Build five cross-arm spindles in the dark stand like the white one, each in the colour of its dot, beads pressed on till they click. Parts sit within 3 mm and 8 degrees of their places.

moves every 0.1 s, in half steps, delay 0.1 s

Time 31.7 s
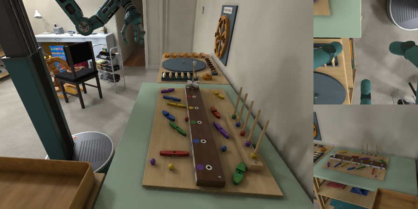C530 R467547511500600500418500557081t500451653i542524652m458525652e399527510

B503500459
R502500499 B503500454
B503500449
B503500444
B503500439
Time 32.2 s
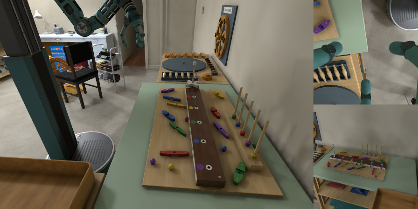C530 R469547490500600500428500569081t500451653i542524652m458525652e402527501

B503500435
B503500430
R499500499 B504500427
B504500423
B505500421
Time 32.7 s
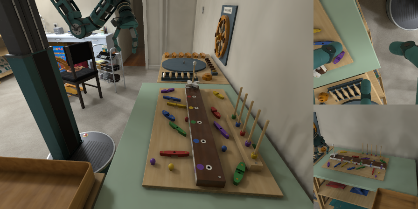C530 R465547459500600500447500585081t500451653i542524652m458525652e403527487

B505500418
B505500415
B504500413
B504500412
B505500411
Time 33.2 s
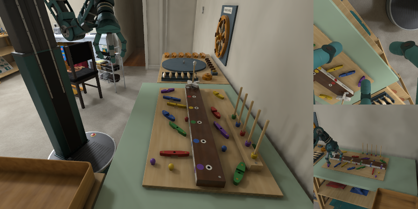C530 R451547424500600500475500597081t500451653i542524652m458525652e399527469

B505500410
B505500409
B505500409
B505500410
B505500411
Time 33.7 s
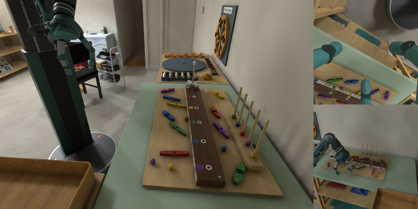C530 R424547393500600500507500600081t500451653i542524652m458525652e390527453

B505500412
B505500414
B505500416
B504500418
B504500421
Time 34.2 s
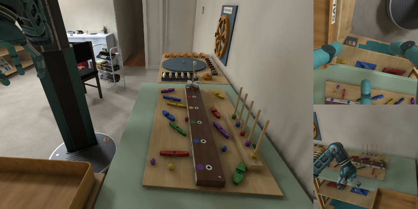C530 R391547373500600500538500593081t500451653i542524652m458525652e376527440

B504500425
B505500429
B504500433
B504500437
B503500442
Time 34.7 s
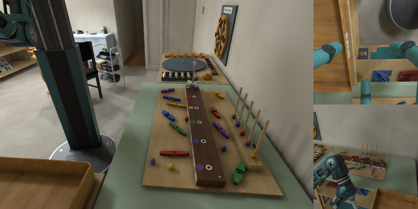C530 R359547365500600500560500580081t500451653i542524652m458525652e362527433

B503500447
B503500452
B503500457
R503500500 B502500462
B502500468
